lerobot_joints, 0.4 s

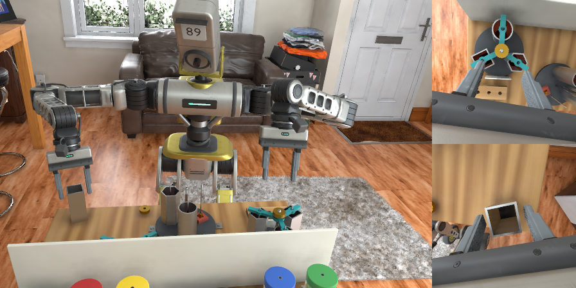R joints 80 80 -72 117 -91 80 11, 421 -332 90, 29 14 -95, 43 -90 0, 62. L joints 102 46 -75 100 -93 99 51, 496 210 217, 34 -1 -94, -3 -100 1, 60. Torso joints 297. Base. Camera 1234 11 675, -89 4 -45, 2 100 6
{"right_j1.pos": 80.0, "right_j2.pos": 80.4, "right_j3.pos": -71.8, "right_j4.pos": 116.5, "right_j5.pos": -91.2, "right_j6.pos": 79.7, "right_j7.pos": 10.6, "right_grip.pos": 56, "left_j1.pos": 102.3, "left_j2.pos": 46.4, "left_j3.pos": -75.2, "left_j4.pos": 99.6, "left_j5.pos": -93.2, "left_j6.pos": 99.4, "left_j7.pos": 51.0, "left_grip.pos": 54, "t1.pos": 297.5, "forward.pos": 0.0, "left.pos": 0.0, "turn_left.pos": 0.0}

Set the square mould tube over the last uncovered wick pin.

{"right_j1.pos": 80.0, "right_j2.pos": 80.4, "right_j3.pos": -71.8, "right_j4.pos": 116.6, "right_j5.pos": -91.2, "right_j6.pos": 79.8, "right_j7.pos": 10.6, "right_grip.pos": 20, "left_j1.pos": 102.3, "left_j2.pos": 46.4, "left_j3.pos": -75.2, "left_j4.pos": 99.6, "left_j5.pos": -93.2, "left_j6.pos": 99.4, "left_j7.pos": 51.0, "left_grip.pos": 54, "t1.pos": 297.5, "forward.pos": 0.0, "left.pos": 0.0, "turn_left.pos": 0.0}
